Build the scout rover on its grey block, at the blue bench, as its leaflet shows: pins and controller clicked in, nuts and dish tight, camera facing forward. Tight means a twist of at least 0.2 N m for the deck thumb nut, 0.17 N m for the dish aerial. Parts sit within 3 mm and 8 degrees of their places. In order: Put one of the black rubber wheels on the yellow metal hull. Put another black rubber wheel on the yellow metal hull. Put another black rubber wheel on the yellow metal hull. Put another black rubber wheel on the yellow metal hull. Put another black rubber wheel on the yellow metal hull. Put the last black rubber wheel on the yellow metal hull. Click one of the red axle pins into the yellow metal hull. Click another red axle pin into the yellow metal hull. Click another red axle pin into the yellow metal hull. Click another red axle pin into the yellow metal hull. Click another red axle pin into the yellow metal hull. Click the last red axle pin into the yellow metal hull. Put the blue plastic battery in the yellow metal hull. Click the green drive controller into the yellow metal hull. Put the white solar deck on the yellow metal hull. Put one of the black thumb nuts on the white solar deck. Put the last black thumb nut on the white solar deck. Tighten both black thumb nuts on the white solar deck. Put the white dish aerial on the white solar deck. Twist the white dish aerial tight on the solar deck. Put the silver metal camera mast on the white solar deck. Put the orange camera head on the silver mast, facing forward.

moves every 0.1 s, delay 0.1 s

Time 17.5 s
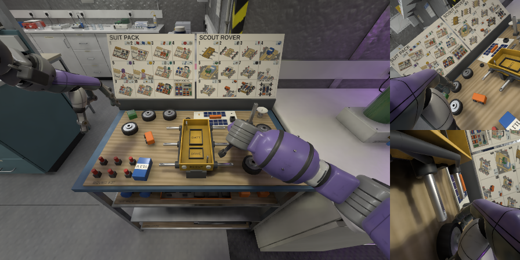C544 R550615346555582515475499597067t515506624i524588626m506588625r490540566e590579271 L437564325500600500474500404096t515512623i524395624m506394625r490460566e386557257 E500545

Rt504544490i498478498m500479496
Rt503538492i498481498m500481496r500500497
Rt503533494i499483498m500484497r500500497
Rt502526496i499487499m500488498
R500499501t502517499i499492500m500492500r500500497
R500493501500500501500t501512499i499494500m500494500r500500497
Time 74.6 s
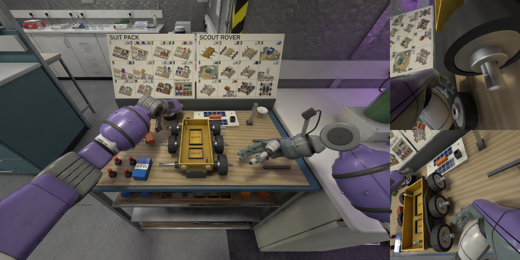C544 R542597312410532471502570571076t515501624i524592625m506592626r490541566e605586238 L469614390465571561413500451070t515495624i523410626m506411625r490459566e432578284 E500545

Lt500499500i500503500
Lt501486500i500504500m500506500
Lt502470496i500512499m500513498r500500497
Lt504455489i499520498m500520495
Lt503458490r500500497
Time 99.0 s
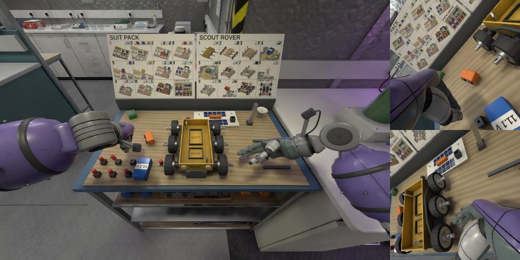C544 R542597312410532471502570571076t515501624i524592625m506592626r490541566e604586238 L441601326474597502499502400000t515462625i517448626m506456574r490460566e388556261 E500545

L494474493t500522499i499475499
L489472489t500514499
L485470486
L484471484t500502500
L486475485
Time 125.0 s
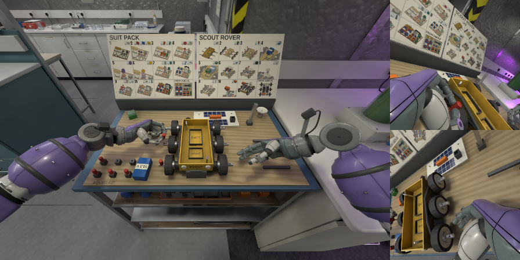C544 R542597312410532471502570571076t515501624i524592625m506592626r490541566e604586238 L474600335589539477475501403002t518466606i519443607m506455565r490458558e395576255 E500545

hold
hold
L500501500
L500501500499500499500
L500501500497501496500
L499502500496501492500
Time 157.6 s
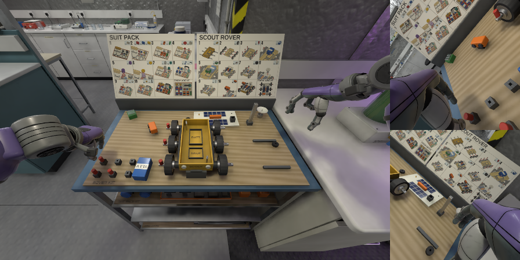C544 R590579339497600498476501597076t515501624i524592625m506592626r490541566e615562252 L415604322474597500500500400019t515477624i515429626m506457574r490460566e377544243 E500545

hold
hold
L500500500
L500501500t500498500i500504500
L500506500t500496500i500506500
L500512500i500506500
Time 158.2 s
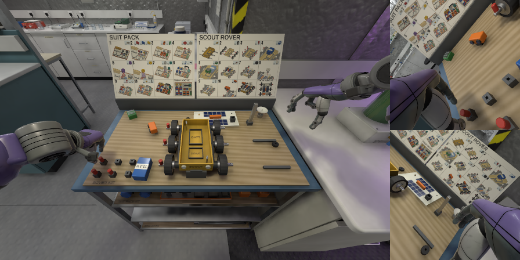C544 R591579340500600500475500597076t515501624i524592625m506592626r490541566e615562252 L415607322474597500500500400017t515476624i515431626m506457574r490460566e377544242 E500545

L500513500500501500500t500496501i500506500
L500512499t500497500i501506500
Lt500496500i501506500
L500503500t500495500i501506500
Li501506500
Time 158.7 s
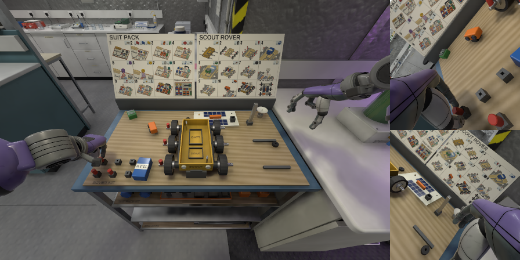C544 R591579340500600500475500597076t515501624i524592625m506592626r490541566e615562252 L415612322474597500499500400007t515470624i516440626m506457574r490460566e378546243 E500545

Lt500495500i500505500
Lt500495500i500501499
Lt500496499i500506498
Lt501492497i502511496m500500498r500500498
Lt501490496i502514495m500500497r500500497
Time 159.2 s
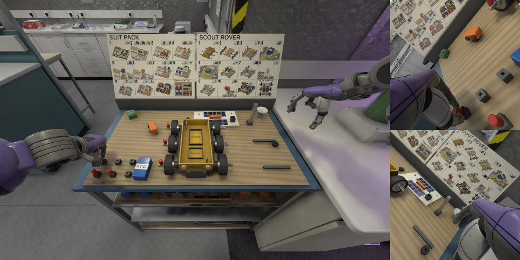C544 R591579340500600500475500597076t515501624i524592625m506592626r490541566e615562252 L415612322474597501499500400003t515467625i516442626m506457574r490460566e378546243 E500545

Lm500500497
Li502512496m500500497r500500497
Lm500500497r500500497
Lm500500497
L500498499m500500497r500500497
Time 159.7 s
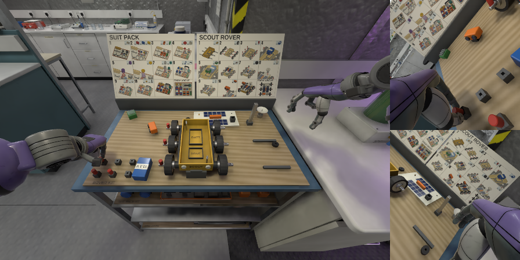C544 R591579340500600500475500597076t515501624i524592625m506592626r490541566e615562252 L415612322474597501499500400002t515466624i516443626m507456569r490460561e378546243 E500545

L500493499
L500487500m500500497r500499497
L500484500
L500483500m500500497r500499498
L501480500
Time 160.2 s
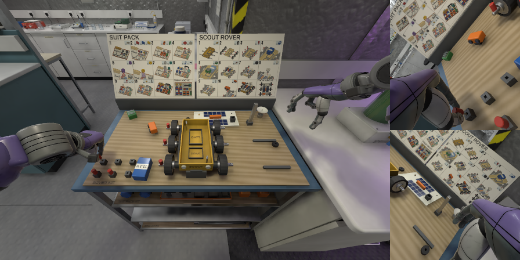C544 R591579340500600500475500597076t515501624i524592625m506592626r490541566e615562252 L415607322474597501499500400002t515467624i516444626m507456565r490459557e377545242 E500545

L502476500
L504467501m500499498r500499499e499489501
L507460501
L519459502
L533465504500500500500
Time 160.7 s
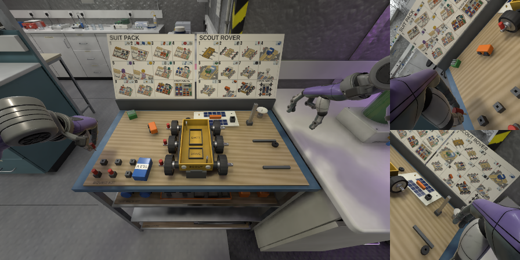C544 R591579340500600500475500597076t515501624i524592625m506592626r490541566e615562252 L417591322474597501499501400002t515467624i516444626m507455563r490457556e377540242 E500545

L545477506
L552489507
L555496507501500501500e528512551
L555499507e533509550
L555500507e537509548
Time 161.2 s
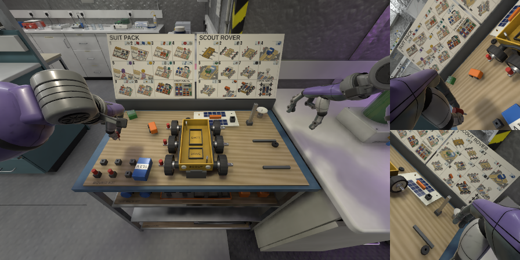C544 R591579340500600500475500597076t515501624i524592625m506592626r490541566e615562252 L443582325474596502499502400002t515467624i516444626m507455562r490457556e386545263 E500545

L555501507e541508545
L555500507
L555500506501501500500
L557500506e548493534
L555500506e546478530
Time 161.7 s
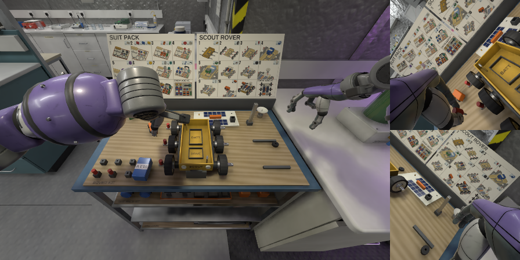C544 R591579340500600500475500597076t515501624i524592625m506592626r490541566e615562252 L472582328473596503499502400002t515467624i516444626m507455562r490457556e409549286 E500545

L555499507e547470526
L555500507501500499500e549470521
L556500507e552480517
L555500506e553493512
L555500506e553500507
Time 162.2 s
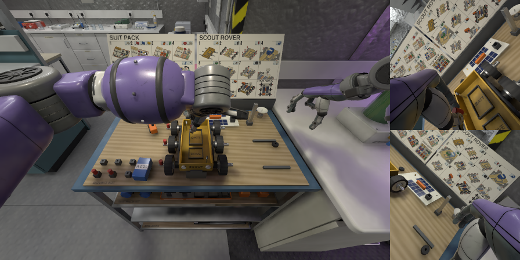C544 R591579340500600500475500597076t515501624i524592625m506592626r490541566e615562252 L502582332473596503499503400002t515467624i516444626m507455562r490457556e436536299 E500545

L555501506501501499500e554501503
L552509506e551504499
L547516506502501500500
L532525504
L515533502
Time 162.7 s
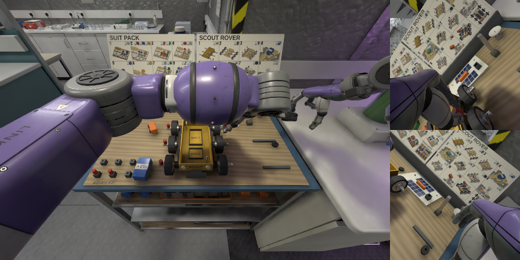C544 R591579340500600500475500597076t515501624i524592625m506592626r490541566e615562252 L529587335473596505498504400002t515467624i516444626m507455562r490457556e464538300 E500545

L505531501
L501523500
L500512500
hold
hold
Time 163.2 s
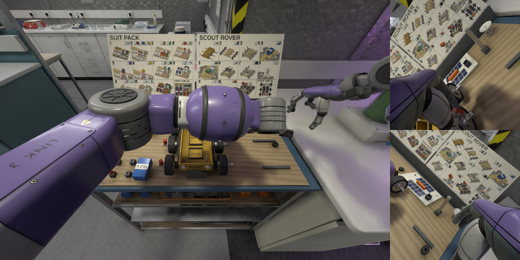C544 R591579340500600500475500597076t515501624i524592625m506592626r490541566e615562252 L531598336474596505498505400002t515467624i516444626m507455562r490457556e469545298 E500545

hold
L500501500500500499500
L499502500
L499504500
L499505500
L500505500
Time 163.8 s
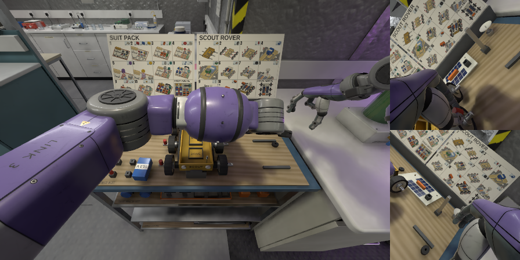C544 R591579340500600500475500597076t515501624i524592625m506592626r490541566e615562252 L531599336475597505498505400002t515467624i516444626m507455562r490457556e468546298 E500545

L500505501
L500505501
L500505500
L500506500
L500507500
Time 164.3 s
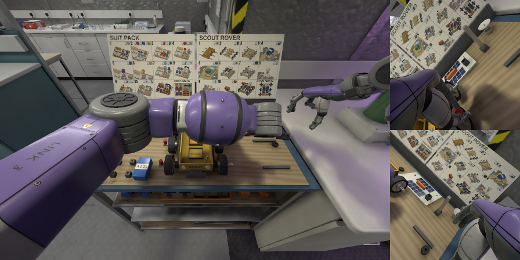C544 R591579340500600500475500597076t515501624i524592625m506592626r490541566e615562252 L531601336475597505498505400002t515467624i516444626m507455562r490457556e468547298 E500545

L499506500
hold
L499503500
hold
hold
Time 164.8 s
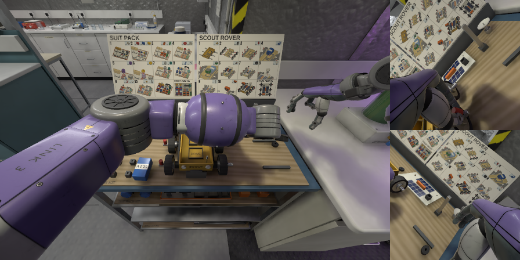C544 R591579340500600500475500597076t515501624i524592625m506592626r490541566e615562252 L531603336475597506498505400002t515466624i516444626m507455562r490457556e468548298 E500545

L500504499500500500500t501484495i503519493m500500501r500500501
L500506499501500500500t502475490i505527487
L500507499t503473489i506529485e499508499
L499508499501500500500t504473489r500499500e499511498
L499508499501501500500e498512498
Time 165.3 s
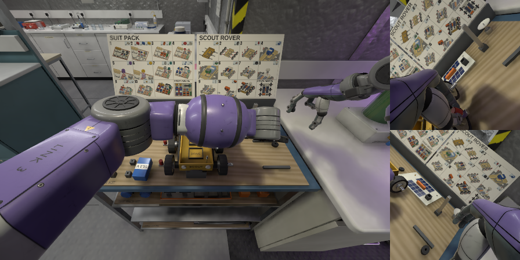C544 R591579340500600500475500597076t515501624i524592625m506592626r490541566e615562252 L531603336475597507498507400001t513466624i516445626m507455563r490457557e468549298 E500545

L499509499501501500500t506473489m500500499e498511498
L499510498e499510498
L499508498501500501500
hold
hold
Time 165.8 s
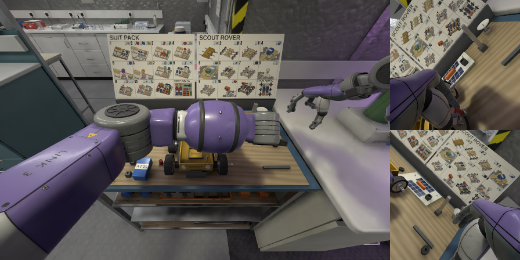C544 R591579340500600500475500597076t515501624i524592625m506592626r490541566e615562252 L532605336475596510497509400001t513466624i516445626m507455563r490457556e468553297 E500545

L498508499499500500500
hold
Lt505480493i504522490r500500499
L499506499t501493498i501508497r500500499
L499504499t500501500i500499500r500500501
L499502500t500502500r500500501
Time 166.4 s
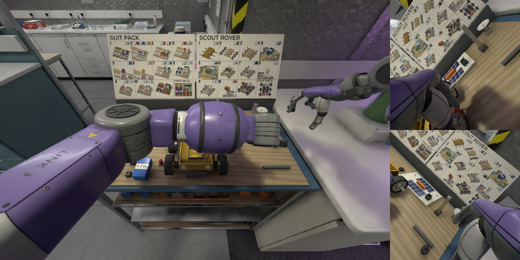C544 R591579340500600500475500597076t515501624i524592625m506592626r490541566e615562252 L532605336475596510497510401002t513465623i516443626m507455563r490457556e468553297 E500545

L498499500t500502500i500499500
L499495500t500502500i499499500
L499492499500501500500t500505500i499494499m500500502r500501501
L498487499t501511501i499487499r500502504
L495482499500502500500t502509500i499489499m500501507r500501505
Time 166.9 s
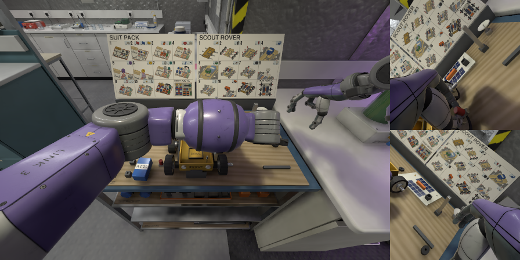C544 R591579340500600500475500597076t515501624i524592625m506592626r490541566e615562252 L531602335475596510496509400009t512470624i515439626m507455563r490457557e467552297 E500545

L485479496500505500500t502504500i500493500m500501504r500501505
L474478493499509501500m500501508r500501505
L464474491499512501500m500501504r500502504e452483506
L460473490499514501500m499500505r500501503e446481502
L455474488498515501500e440483497
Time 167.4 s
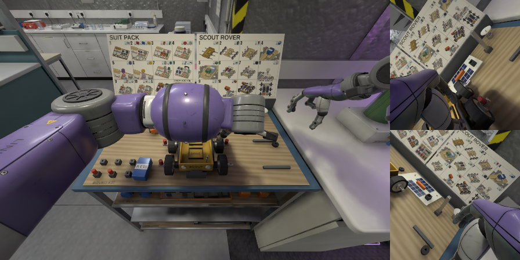C544 R591579340500600500475500597076t515501624i524592625m506592626r490541566e615562252 L521592333476596513484509402019t514476624i515429625m507457572r490459565e453546300 E500545

L453478487498516501500e437487490
L451485487498517501500e434490483
L451489487498518501500e434491476
L449496487498518501500e434495468
L448499486498518501500e435496460
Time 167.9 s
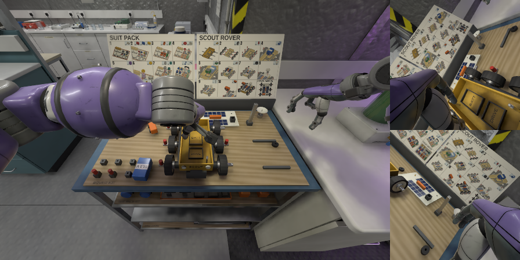C544 R591579340500600500475500597076t515501624i524592625m506592626r490541566e615562252 L494581326479596518452506412019t514476624i515429625m506457574r490460566e420540294 E500545

L448501486498518501500e438496452
L448502487499518501500e444496446
L449503487499518501500e450495441
L450504486498518501500
L450508487498518501500
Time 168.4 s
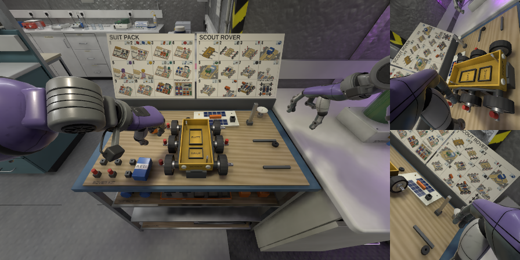C544 R591579340500600500475500597076t515501624i524592625m506592626r490541566e615562252 L467582319484596523426504433019t514476624i515429625m506457574r490460566e388537268 E500545

L450514488498517501500
L452520488498517501500
L455524489499516501500
L457528490499515501500
L461529490499514501500
